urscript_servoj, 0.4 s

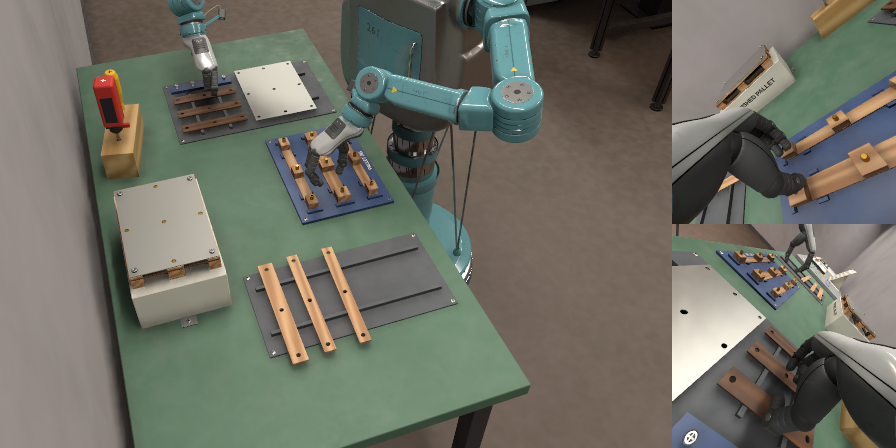R joints 88 78 -96 107 111 -47 -49, 436 -324 39, 0 0 -100, 44 90 0, 23, tips 16 21 106, 16 74 107, 6 44 73. L joints 88 47 -93 124 44 -71 71, 478 139 64, 0 0 -100, -97 24 0, 39, tips 16 -20 124, 21 -73 125, 4 -74 125. Torso joints 291. Base. Camera 1260 934 1016, -51 -50 -70, -70 71 0
servoj([1.5381, 1.3694, -1.6796, 1.8631, 1.9416, -0.8259, -0.8497]) # right
rq_move(193) # right
set_thumb([0.016, 0.021, 0.106]) # right
set_index([0.016, 0.074, 0.107]) # right
set_middle([0.006, 0.044, 0.073]) # right
servoj([1.5369, 0.8253, -1.6151, 2.1644, 0.7686, -1.2365, 1.2312]) # left
rq_move(153) # left
set_thumb([0.016, -0.020, 0.124]) # left
set_index([0.021, -0.073, 0.125]) # left
set_middle([0.004, -0.074, 0.125]) # left
set_torso([0.291])
set_base([0.000, 0.000, 0.0000])

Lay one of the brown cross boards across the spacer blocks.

servoj([1.5080, 1.3722, -1.6717, 1.7921, 1.9962, -0.8366, -0.9498]) # right
rq_move(191) # right
set_thumb([0.016, 0.020, 0.107]) # right
set_index([0.016, 0.074, 0.108]) # right
set_middle([0.006, 0.044, 0.074]) # right
rq_move(151) # left
set_base([0.000, 0.000, 0.0002])
